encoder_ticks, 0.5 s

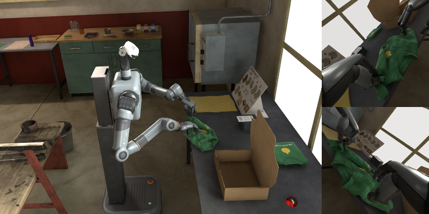R joints -16 26 -30 137 0 -49 16, 461 -107 78, 38 16 -91, 83 37 41, 42, tips 17 18 124, 26 76 124, 6 76 124, -15 76 121. L joints 10 52 -36 136 24 -67 37, 479 122 86, 8 -4 -100, -90 43 -9, 0, tips 16 -39 124, 24 -54 126, 6 -55 124, -13 -48 121. Torso joints 633. Base. Camera 273 -1769 1210, 0 88 -48, 100 -2 -4
1861,2349,1707,3608,2043,1489,2234,42,17,18,124,26,76,124,6,76,124,-15,76,121,2165,2639,1639,3593,2322,1286,2466,0,16,-39,124,24,-54,126,6,-55,124,-13,-48,121,633,0,0,2048

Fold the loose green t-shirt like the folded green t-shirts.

1842,2338,1691,3592,2017,1514,2233,42,17,18,124,26,76,124,6,77,125,-16,76,121,2165,2639,1639,3593,2322,1286,2466,0,22,-73,106,22,-31,115,6,-46,120,-12,-48,121,633,0,0,2048
